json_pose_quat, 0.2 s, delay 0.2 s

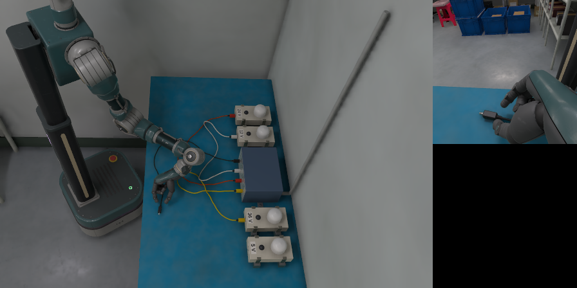R 118 -504 786, -43 -50 -75, -75 66 -1, 11, tips 15 28 124, 15 65 126, 6 44 74, -10 40 66, -21 39 60. Base. Camera -192 -1138 2224, 37 43 -82, 83 -55 9
{"arm": {"position": [0.118, -0.504, 0.786], "rotation": [0.318, 0.387, -0.853, 0.148], "gripper": 0.011, "thumb": [0.015, 0.028, 0.124], "index": [0.015, 0.065, 0.126], "middle": [0.006, 0.044, 0.074], "ring": [-0.010, 0.040, 0.066], "little": [-0.021, 0.039, 0.060]}, "base": [0.000, 0.000, 0.000]}

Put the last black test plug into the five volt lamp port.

{"arm": {"position": [0.103, -0.516, 0.763], "rotation": [0.313, 0.406, -0.844, 0.156], "thumb": [0.014, 0.028, 0.124], "ring": [-0.010, 0.041, 0.066]}}
